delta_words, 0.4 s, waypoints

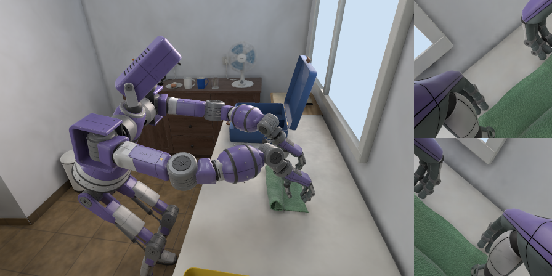R 285 641 666, 2 100 0, 100 -2 -5, 30, tips 15 25 125, 21 69 125, 4 69 125, -13 69 122. L 315 642 828, 2 100 0, -95 2 32, 29, tips 15 -25 124, 21 -69 126, 4 -69 125, -13 -70 122. Base. Camera 690, -4 49 87, 100 7 0

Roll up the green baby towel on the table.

R right 7 down 30 near 2 tipaway 0 open 1t500500500i500500500m500500500r500500500 L right 8 down 29 near 2 open 1t500500500i500499500m500500500r500500500 B500500500
